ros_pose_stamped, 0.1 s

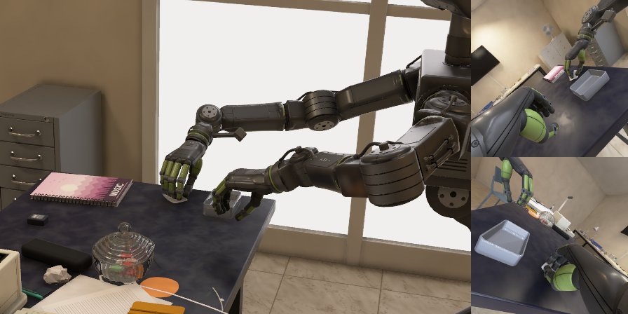R 617 58 6, 3 38 -92, 19 90 38, 4, tips 23 57 117, 21 80 125, 4 71 125, -12 65 121, -28 68 109. L 455 240 65, 36 -9 -93, -90 23 -37, 19, tips 15 -30 124, 21 -64 125, 4 -64 126, -12 -64 121, -27 -66 109. Camera 130 1742 756, 20 -92 -35, -97 -23 4
right_pose: {position: {x: 0.6174, y: 0.0585, z: 0.0057}, orientation: {x: -0.099, y: -0.975, z: -0.196, w: 0.002}}
right_gripper: {position: 0.0038}
right_thumb: {thumb_x: 0.0233, thumb_y: 0.0567, thumb_z: 0.1167}
right_index: {index_x: 0.0211, index_y: 0.0800, index_z: 0.1254}
right_middle: {middle_x: 0.0037, middle_y: 0.0710, middle_z: 0.1247}
right_ring: {ring_x: -0.0121, ring_y: 0.0655, ring_z: 0.1213}
right_little: {little_x: -0.0279, little_y: 0.0677, little_z: 0.1095}
left_pose: {position: {x: 0.4548, y: 0.2398, z: 0.0649}, orientation: {x: -0.600, y: 0.777, z: -0.151, w: 0.117}}
left_gripper: {position: 0.0192}
left_thumb: {thumb_x: 0.0152, thumb_y: -0.0298, thumb_z: 0.1241}
left_index: {index_x: 0.0206, index_y: -0.0637, index_z: 0.1253}
left_middle: {middle_x: 0.0039, middle_y: -0.0643, middle_z: 0.1256}
left_ring: {ring_x: -0.0125, ring_y: -0.0642, ring_z: 0.1214}
left_little: {little_x: -0.0275, little_y: -0.0661, little_z: 0.1095}

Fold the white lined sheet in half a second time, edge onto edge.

right_pose: {position: {x: 0.6158, y: 0.0570, z: -0.0061}, orientation: {x: -0.107, y: -0.979, z: -0.176, w: -0.008}}
right_gripper: {position: 0.0011}
right_thumb: {thumb_x: 0.0219, thumb_y: 0.0573, thumb_z: 0.1165}
right_index: {index_x: 0.0211, index_y: 0.0791, index_z: 0.1254}
right_middle: {middle_x: 0.0038, middle_y: 0.0674, middle_z: 0.1254}
right_ring: {ring_x: -0.0122, ring_y: 0.0654, ring_z: 0.1214}
right_little: {little_x: -0.0278, little_y: 0.0675, little_z: 0.1094}
left_pose: {position: {x: 0.4554, y: 0.2400, z: 0.0645}, orientation: {x: -0.600, y: 0.777, z: -0.150, w: 0.116}}
left_gripper: {position: 0.0194}
left_thumb: {thumb_x: 0.0153, thumb_y: -0.0289, thumb_z: 0.1250}
left_index: {index_x: 0.0205, index_y: -0.0644, index_z: 0.1255}
left_middle: {middle_x: 0.0039, middle_y: -0.0643, middle_z: 0.1257}
left_little: {little_x: -0.0274, little_y: -0.0662, little_z: 0.1095}
